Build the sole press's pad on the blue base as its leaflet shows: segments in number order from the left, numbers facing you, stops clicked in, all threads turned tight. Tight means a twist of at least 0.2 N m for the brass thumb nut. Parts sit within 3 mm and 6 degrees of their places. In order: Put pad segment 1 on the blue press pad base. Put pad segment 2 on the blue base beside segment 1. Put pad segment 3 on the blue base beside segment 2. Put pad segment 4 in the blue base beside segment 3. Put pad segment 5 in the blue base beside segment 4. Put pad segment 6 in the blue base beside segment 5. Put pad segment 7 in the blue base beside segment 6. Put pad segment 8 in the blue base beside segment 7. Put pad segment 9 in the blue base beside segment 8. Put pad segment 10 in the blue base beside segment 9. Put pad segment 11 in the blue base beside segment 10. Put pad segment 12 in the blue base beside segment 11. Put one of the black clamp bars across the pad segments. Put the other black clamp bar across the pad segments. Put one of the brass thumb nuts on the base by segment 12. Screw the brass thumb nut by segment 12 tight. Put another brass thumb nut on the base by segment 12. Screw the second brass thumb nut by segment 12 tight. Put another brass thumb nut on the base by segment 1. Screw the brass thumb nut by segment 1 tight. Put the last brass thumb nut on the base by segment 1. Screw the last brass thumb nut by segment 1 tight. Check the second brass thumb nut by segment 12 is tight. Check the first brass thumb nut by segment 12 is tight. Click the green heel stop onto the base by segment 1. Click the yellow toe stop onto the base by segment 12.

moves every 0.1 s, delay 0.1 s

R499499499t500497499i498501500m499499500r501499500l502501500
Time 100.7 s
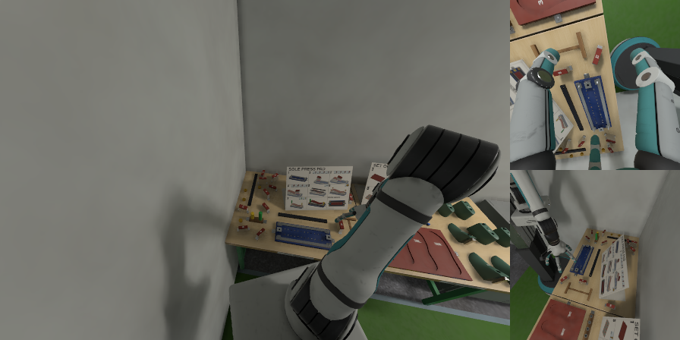C543 R622683351500600500403500477158t500410647i585472647m553573647r447573647l415472647e574544304

Rt500487493i495502501m497495501r503495501l505502501
Ri484505505m490486505r510486505l516505505
Ri484505505m490486505r510486505l516505505
Ri484505504m490486504r510486504l516505504
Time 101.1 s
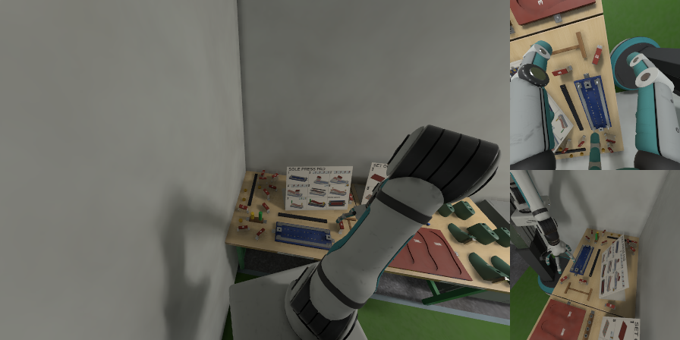C543 R622683351500600500403500477158t500399641i577475649m547565649r453565649l423475649e574544304

Ri488504502m490486503r510486503l512504502
Rm490486502r510486502
Ri494502500m490486501r510486501l506502500
Ri495502499m490486500r510486500l505502499
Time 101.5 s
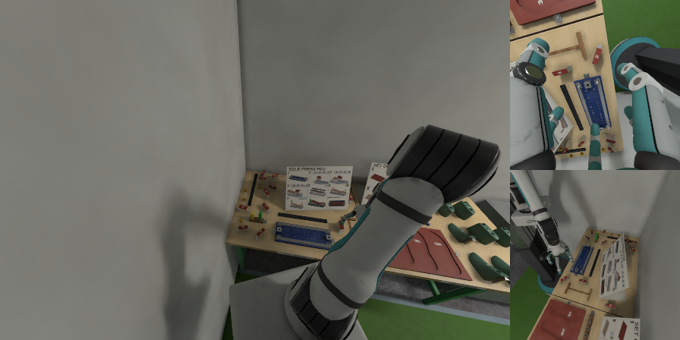C543 R622683351500600500403500477133t500397640i563480652m536549653r464549653l437480652e574544304

Ri495501499m490486499r510486499l505501499
Rt500499500i495501499m490486498r510486498l505501499
Rt500498500i495502499m492490498r510486497l505502499
Rt500497499i495502499m494493497r510487496l505502499
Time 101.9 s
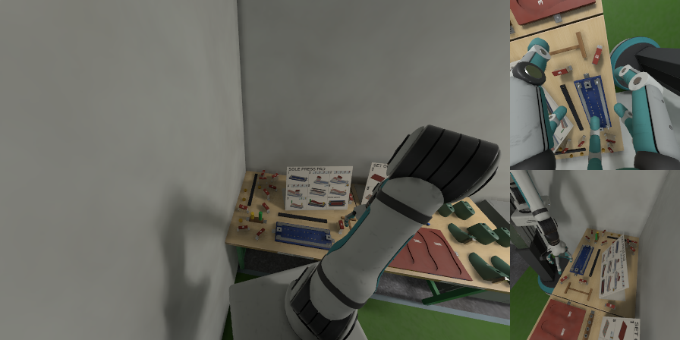C543 R622683351500600500403500477107t500397640i557481651m524533652r476532652l443481651e574544304

Ri495502498m496495497r510487495l505502498
Rt500498498i495502498m497496497r510487494l505502498
Ri495501498m497496497r509487493l505501498
Rt500499499i495502498m498497498r509488493l505502498
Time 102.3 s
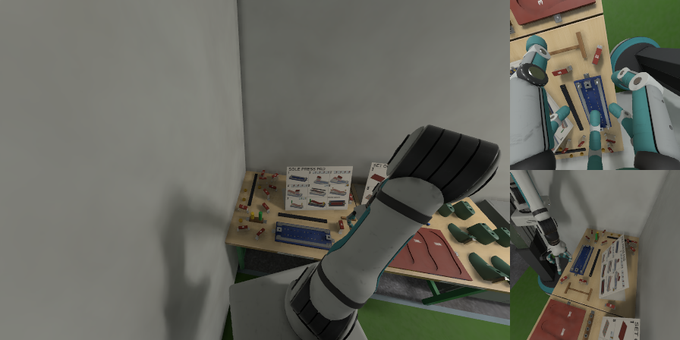C543 R622683351500600500403500477090t500394638i550484649m518526649r488517646l450484649e574544304

Ri495501498r508488492l505501498
Rr508489491
Rr508489490
Rr507490490
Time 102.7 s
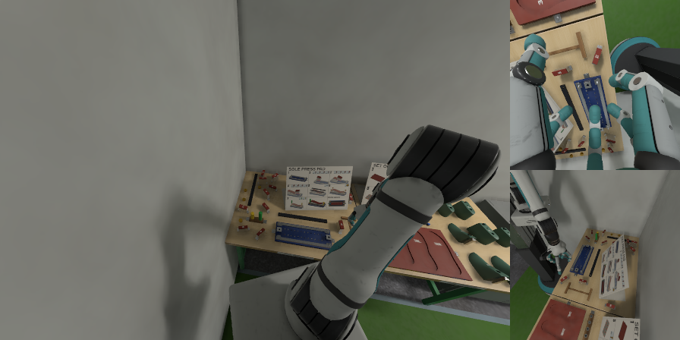C543 R622683351500600500403500477078t500393638i545485647m517524647r498503637l455485647e574544304

R498497500r507490490
R492492505501499500500r507491489
R484488512501497500500r506492489
R472490522501495500500r506492488
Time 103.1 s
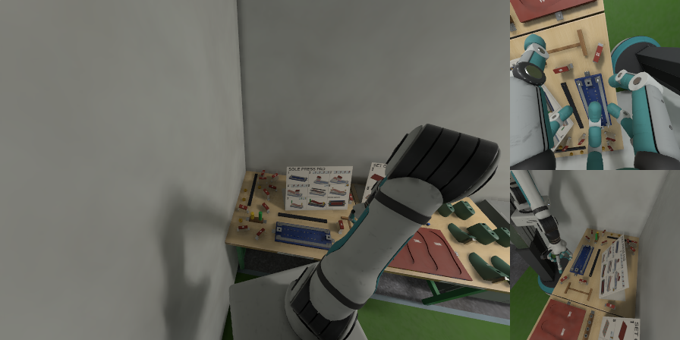C543 R620681352500600501403500476082t500393638i545485647m517524647r506492625l455485647e573543303

R462495530502493500500r505493488
R456498535503491500500r505494488
R454499538503490500500r503496490
R454499538504489500500r502497492
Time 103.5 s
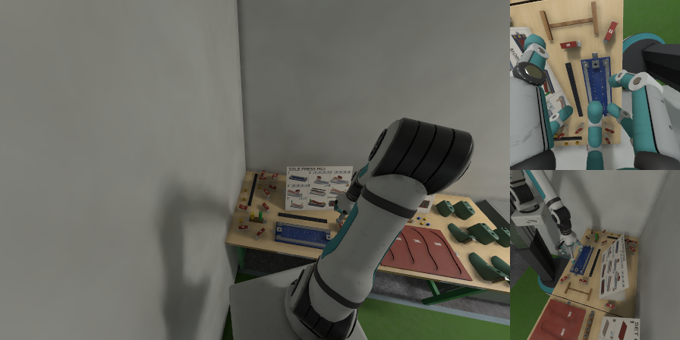C543 R603679366500600503406501465088t500393638i545485647m517524647r512484611l455485647e566542306

R454499538504489499500r501499494
R455499539504488499500r500499494
R456499541504487500500r500500495
R458499542505486500500r500500495
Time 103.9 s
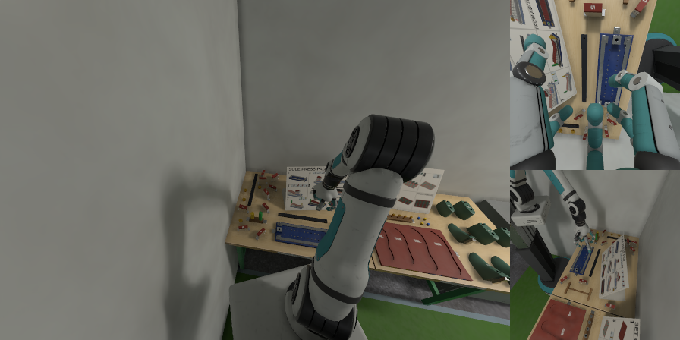C543 R583679384501600508414505449090t500393638i545485647m517524647r513482603l455485647e558543312

R459500543505486499500r500501495
R460500544505486498500r500501495
R462499545505485498500r499501495
R463499545505485498500r499500496
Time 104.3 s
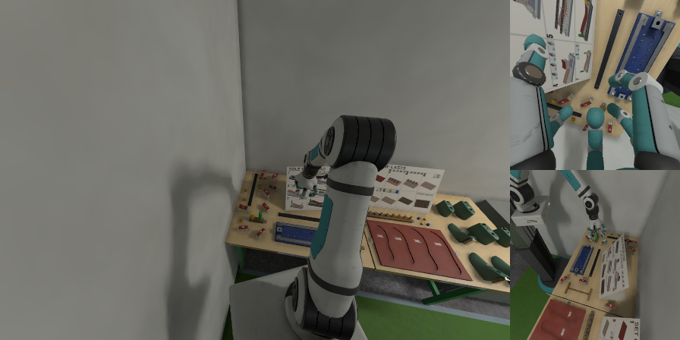C543 R565679404501599515428511432089t500393638i545485647m517524647r513483597l455485647e552546320

R464499546505485498500
R465499547505485498500
R466499548506486498500
R467500548506486497500
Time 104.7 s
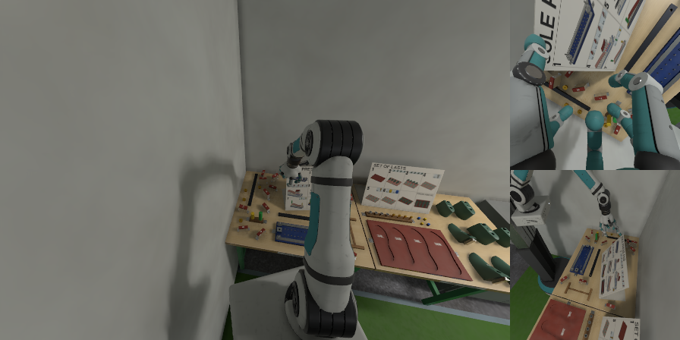C543 R549679425501598521445518418089t500393638i545485647m517524647r512483594l455485647e546553330

R468501549505486496500
R469505549505486496500
R469511548505487497500
R471519546505487497500
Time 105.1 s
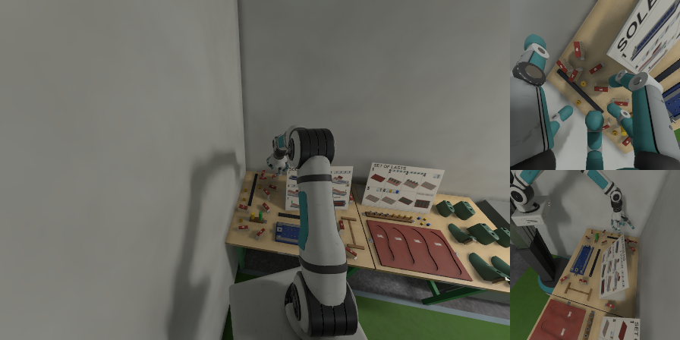C543 R534681447501596528465527410089t500393638i545485647m517524647r512483594l455485647e539565341

R474527543505488496500
R477536537504489496500
R481544531504489497500
R487551523504490497500
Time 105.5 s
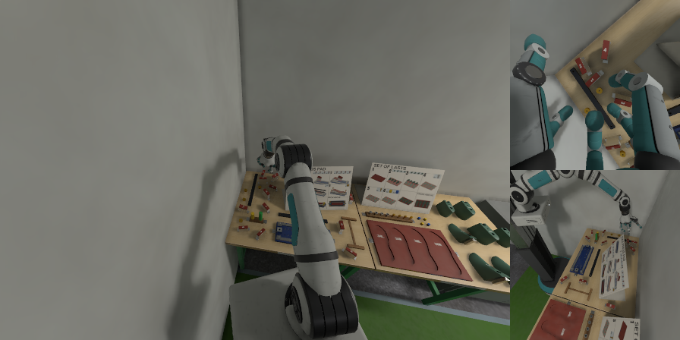C543 R522695465501595533484532407089t500393638i545485647m517524647r512483594l455485647e533585353

R492553515504492497500
R495548508504494498500
R498540504503495498500
R501529501502497499500
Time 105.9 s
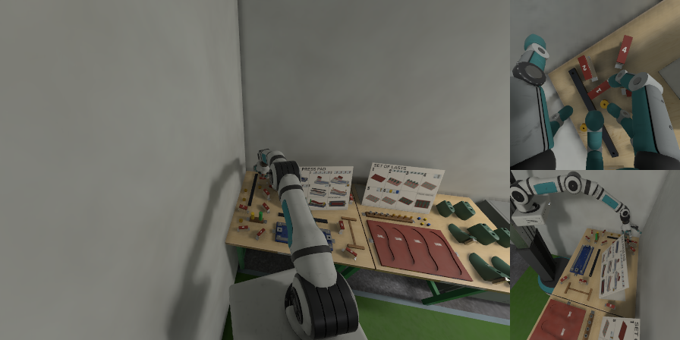C543 R518716471501593537496537407089t500393638i545485647m517524647r512483594l455485647e530607359

R502518500501498500500
R502507499501499500500
hold
R501499499
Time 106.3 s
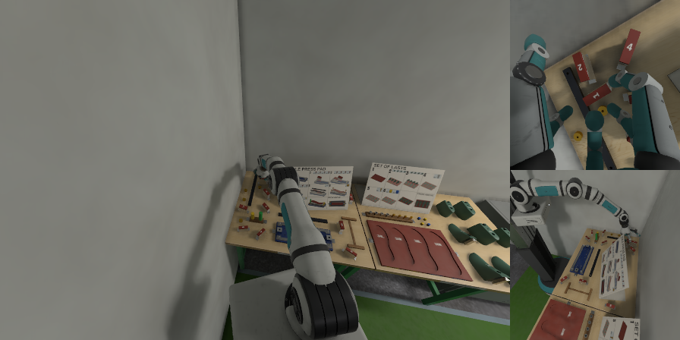C543 R518724472501593538499538408089t500393638i545485647m517524647r512483594l455485647e530615360

hold
Rt500504503m496494501
Rt500500501m495492499
Rt500499500m491488494
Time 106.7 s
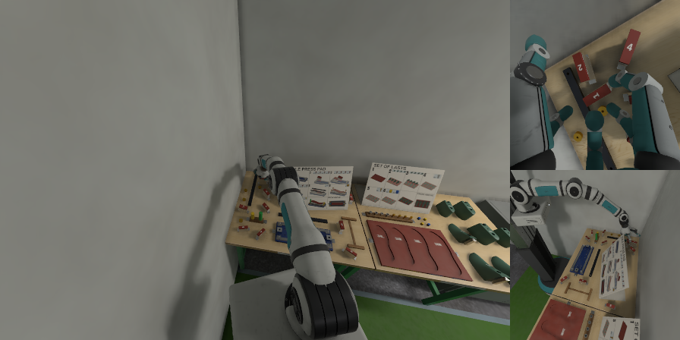C543 R518724472501592538499538408086t500395639i545485647m516522648r512483594l455485647e530615360

Rm491488493
Rm491488492
Rm492489492
Rm492489491
